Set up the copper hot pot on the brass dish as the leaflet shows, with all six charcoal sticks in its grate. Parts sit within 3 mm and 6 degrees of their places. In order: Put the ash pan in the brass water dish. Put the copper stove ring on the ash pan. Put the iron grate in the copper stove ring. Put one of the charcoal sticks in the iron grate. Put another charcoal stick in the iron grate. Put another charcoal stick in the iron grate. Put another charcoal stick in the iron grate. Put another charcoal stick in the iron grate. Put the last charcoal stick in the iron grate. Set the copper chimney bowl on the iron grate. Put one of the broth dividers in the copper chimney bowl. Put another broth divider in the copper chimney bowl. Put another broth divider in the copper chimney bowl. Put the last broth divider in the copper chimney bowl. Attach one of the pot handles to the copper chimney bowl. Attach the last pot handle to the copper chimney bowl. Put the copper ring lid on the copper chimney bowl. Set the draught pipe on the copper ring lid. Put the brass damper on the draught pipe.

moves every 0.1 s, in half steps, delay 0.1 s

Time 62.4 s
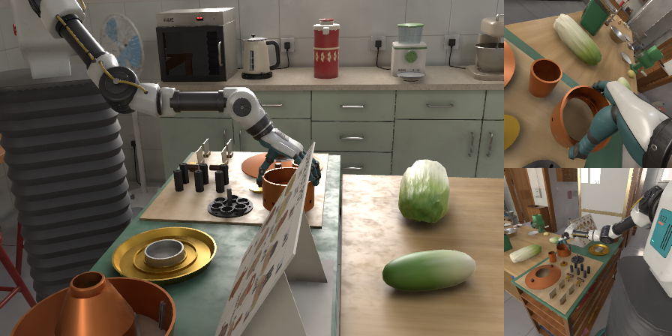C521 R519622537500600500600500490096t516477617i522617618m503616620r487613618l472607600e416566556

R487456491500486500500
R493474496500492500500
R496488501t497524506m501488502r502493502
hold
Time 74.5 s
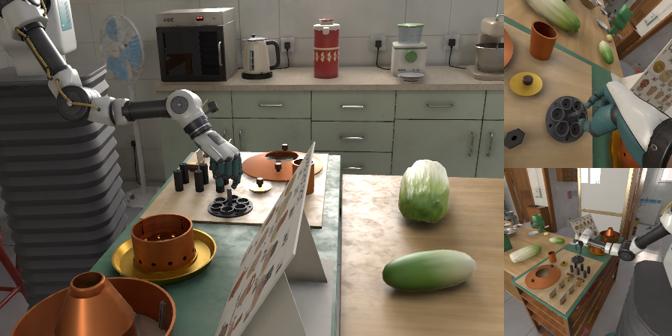C521 R480627540500600500587501451012t515529624i515567625m506544574r490540566l478539560e382579576

R499520504t500504500i500496500
Rt500504500i500496500
Rt500504500i500496500
Rt500505500i500496500
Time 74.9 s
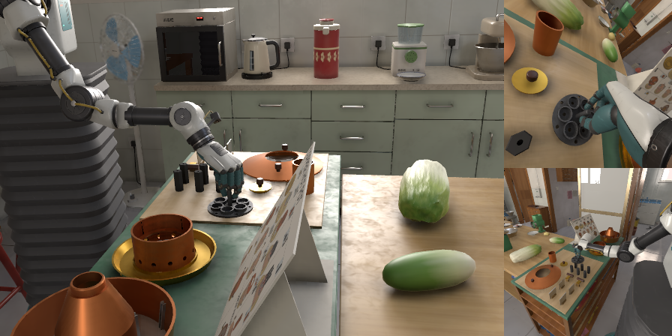C521 R481633541500600500587500450005t515533625i516562625m506544574r490540566l478539560e383579579

R499496502t500501500i500495500
Rt500499500i501495500
Rt500507498i501495498r500500499
R499498502t501516495i502488495m500500497r500500497l501500497
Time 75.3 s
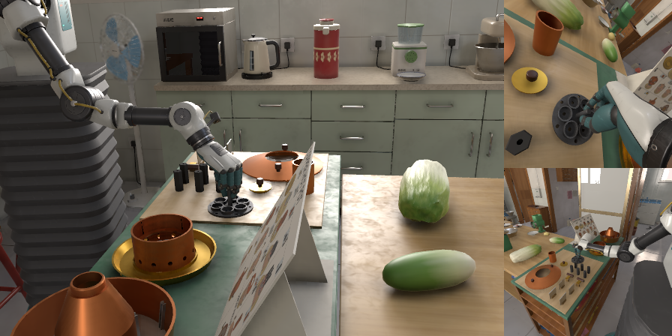C521 R481633541501600500587499450002t515534625i516558626m506544574r490540566l478539560e383579579

Rt502525490i503481491
Rt503524490i504480491m500500497r500500497
R499492502m500500497r500500497l501501497
R499486502t503522491i503479491m500500497
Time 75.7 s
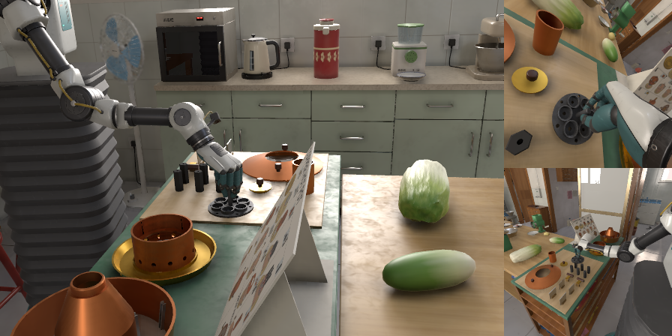C521 R481633541500600500587500450000t516537624i521558625m506544571r490540563l479539557e383579579

R497470497m500500497r500500497
R493452490t504513494i497490495m500500497r500501497l500500498
R481436468t506510496i499492496m500500497l500500498
R466428445t505491504i497506504m500500507r500500506l500499505
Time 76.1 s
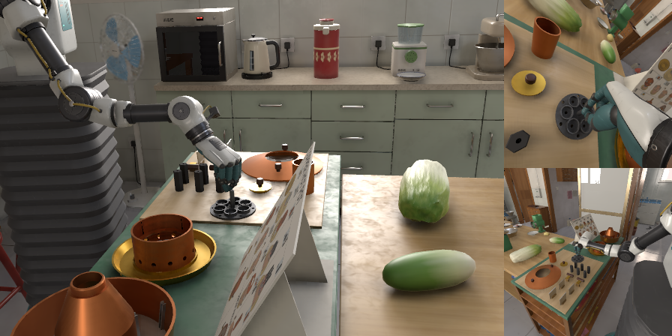C521 R480628540501600500587499450000t510546621i520548622m506544567r490540559l479540554e382579577

R453428422l500499506
R450436417t505492503i498502502
R465458443t503502500i500498499
R483482478t502513496i502489495m500500498r500500499l500500499
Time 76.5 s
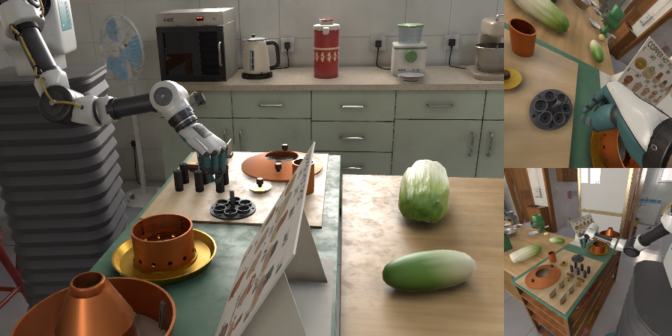C521 R472616526501600500587499450000t515538624i517553626m506544574r490540566l479539559e376577565

Rt502521492i503482492m500500497r500500497l501500497
Rt502520492i503482492m500500497
Rt501513495i501488495m500500497r500500498
R508500512t502506497i501494497m500500499
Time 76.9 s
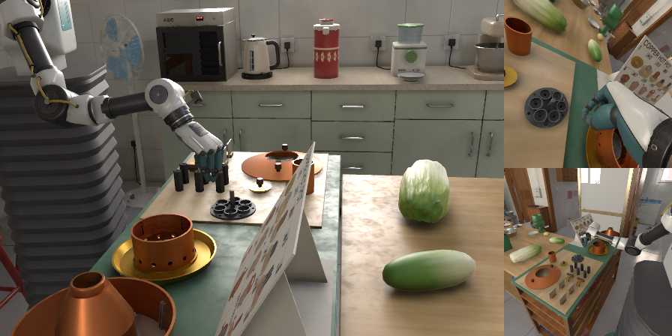C521 R472615525500600500587500450000t514542623i517551625m506544572r490540563l479539557e374576562

R520506526t501494499i500507500m500500501r500500501l500500501
R535516544t501483500i499518501m500500504r500500502l500500502
R546526553t500482501i498519502
R541532551i498514501m500500502r500500502l500500502
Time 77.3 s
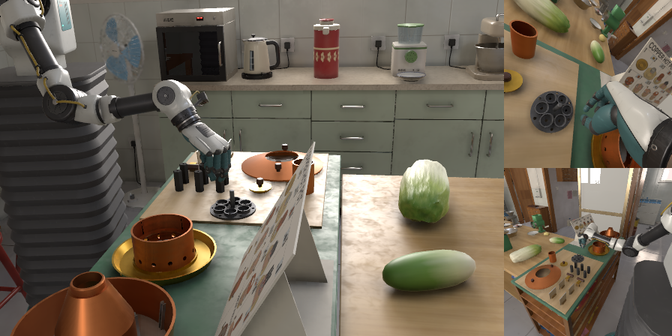C521 R476617530500600500587500450006t515532623i516562625m506544573r490540564l479539558e377577566

R529532537498500501500
R512522520t500499500
hold
hold
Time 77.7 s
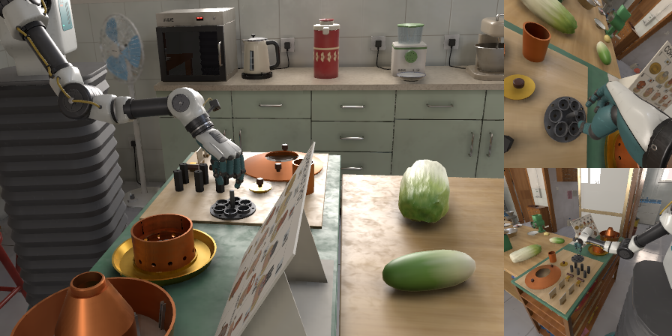C521 R481623536500600499587500450019t515523624i515571626m506544574r490540566l479539559e384577574

hold
R499496502
R502502506
R506518513500498500500
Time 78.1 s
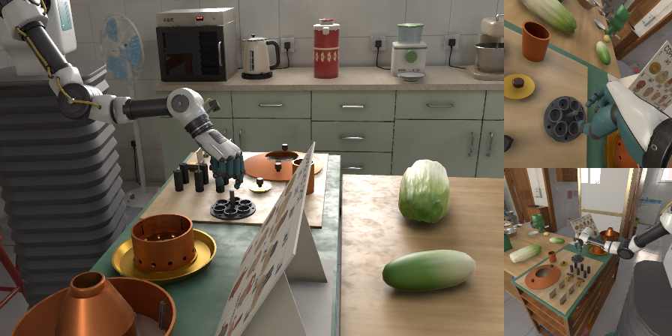C521 R481623536500600499587500450019t515523624i515571626m506544574r490540566l479539559e384577574

R507530517
R504536515
R503532510500500500500
R500528506
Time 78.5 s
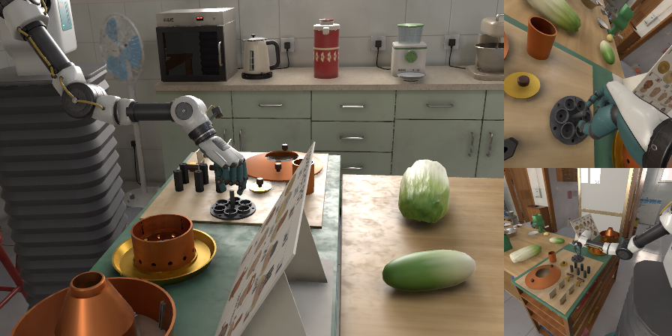C521 R483629538500600500587500451019t515523624i515571626m506544574r490540566l479539559e385577577

R497520503
hold
hold
hold
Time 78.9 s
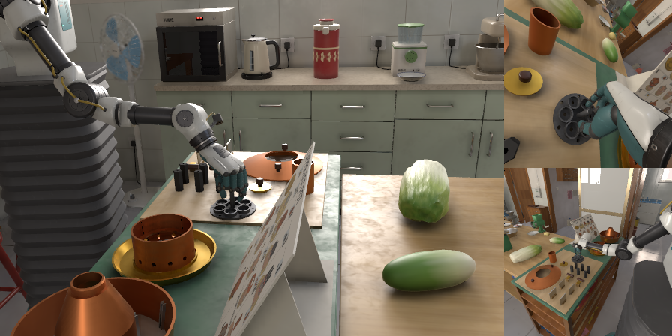C521 R483633539500600500587500451019t515523624i515571626m506544574r490540566l479539559e386577578

Rt500502500i500497500
Rt500504500i500496500
Ri500496500
Rt500503500i500496500
Rt500503500i500496500
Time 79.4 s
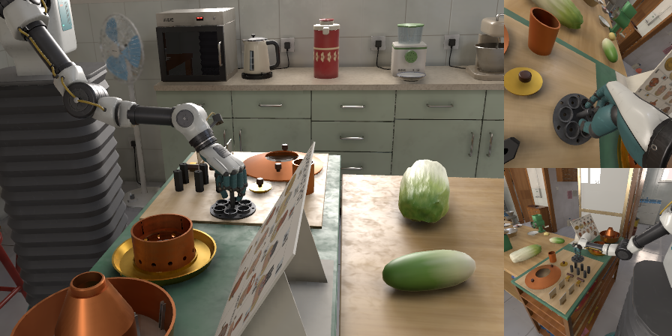C521 R483633539500600500587500451014t515527624i515568626m506544574r490540566l479539559e386577578

Ri500496500
Rt500503500i500496500
Rt500503500i500495500
Ri500495500
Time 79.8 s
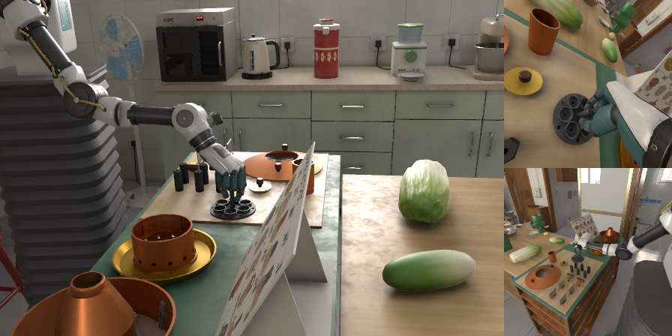C521 R483633539500600500587500451008t515530624i515563626m506544574r490540566l479539559e386577578

Rt500503500i501495500
Rt500503500i501495500
Ri500500499
Rt500503500i500500499
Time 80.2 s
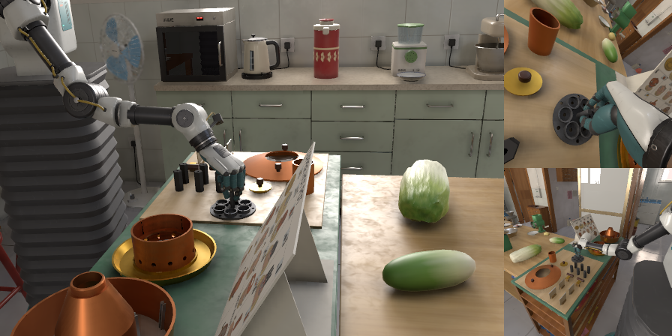C521 R483633539500600500587500451003t515533624i516559626m506544574r490540566l479539559e386577578

Rt500503500
R499496502t500501500i500498500
Rt501508497i502489496m500500498r500501499l500500499
Rt502516494i504480492m500500497r500500497l501500497
Rt502520492i504477490m500500497
Rm500500497r500500497l501501497
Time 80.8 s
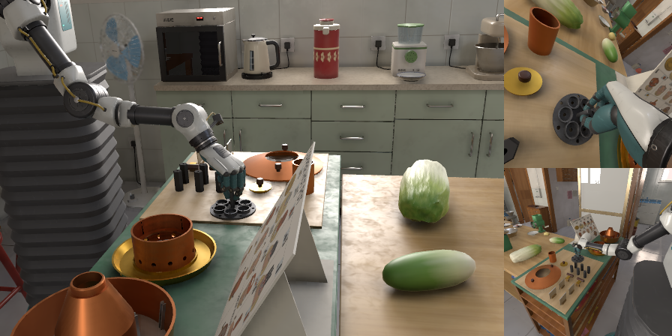C521 R483633538500600500587500451000t515535624i517557625m506544573r490540564l479539558e386577578

R499490502t502520492m500500497r500500497l501500497
R499484502t502515495i501484494m500500497r500500497l500500498
R495466497t502511497i501488496m500500497r500500497l500500498
R491446490500502500500t503514495i502486494m500500497r500500497l500500498
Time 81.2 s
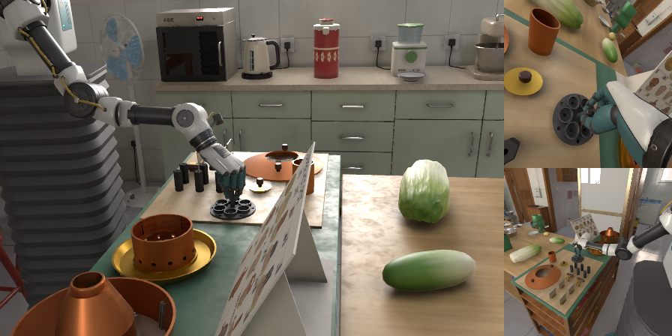C521 R483633539500600500587500451000t515536624i517557625m506544569r491540561l479539555e386577578

R477428469t503516494i502484493m500500497l500501498
R462422446500504500500t503519493i502482492m500500497r499501498
R448424425t503521492i503480491m500500497l500501499
R443434414m500501498l500501499
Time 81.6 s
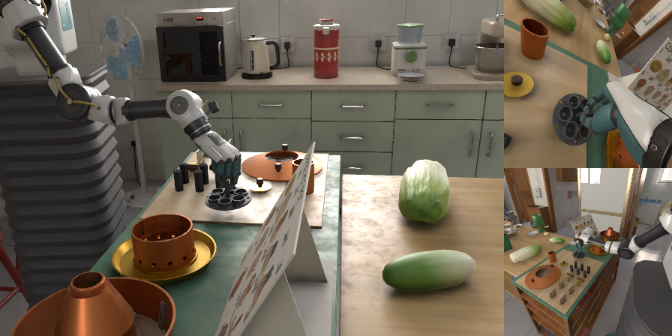C521 R479622533500600500587500450000t515535624i516556625m506544565r490540558l479540552e382577572

R439442409500502500500m500501498r500501499
R439448407l500501499
R436454406500504500500
R436460404r500502499
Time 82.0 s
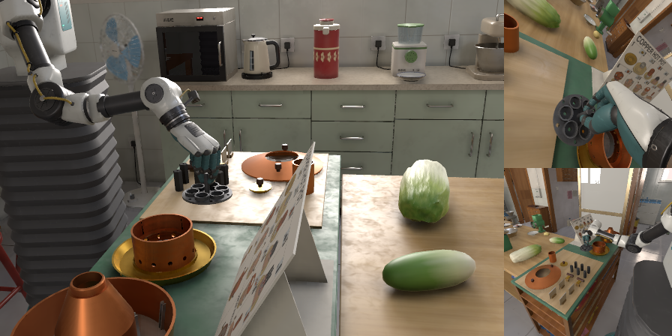C521 R469612516500600500586500449001t516535624i516556625m506545563r490541557l478541551e372573556

R435468402
R434476400500502500500
R436492404500504500500
R440508411
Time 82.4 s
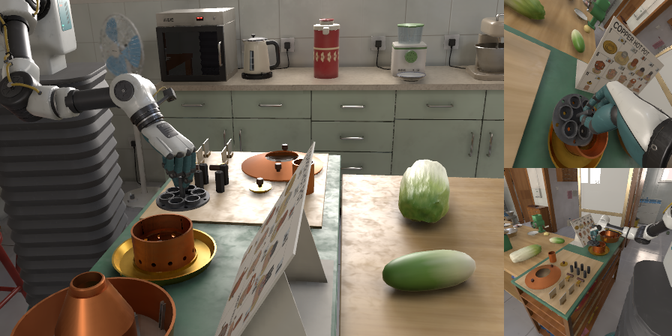C521 R457607497500600500585500447001t516535624i516556625m506545562r490543556l478542551e361564540

R458526439500504500500
R476534467
R494526493
R499510502
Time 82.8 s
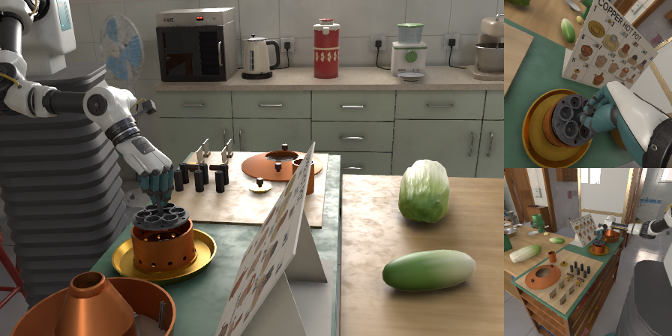C521 R448612484500600500584500445001t516535624i516556625m506545562r490543556l478542551e357559535

hold
hold
hold
hold
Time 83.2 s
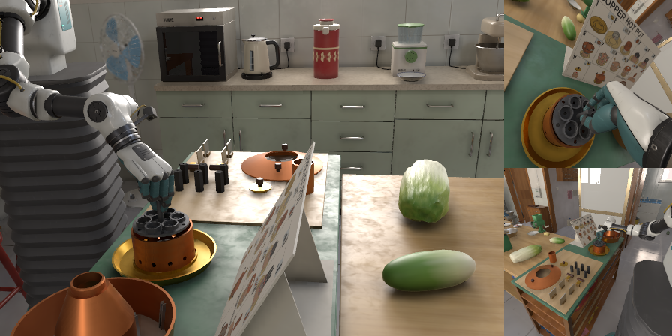C521 R448614484500600500584500445001t516535624i516556625m506545562r490543556l478542551e357560536

hold
R499492502
hold
hold
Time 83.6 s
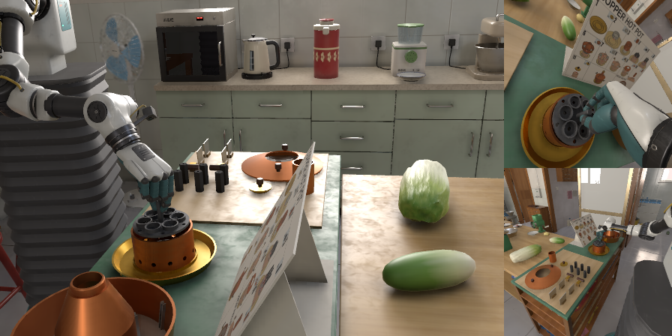C521 R448614484500600500584500445001t516535624i516556625m506545562r490543556l478542551e357560536

R499494502500496500500
R499494502500492500500
R499496502500488500500
R499496502498488501500
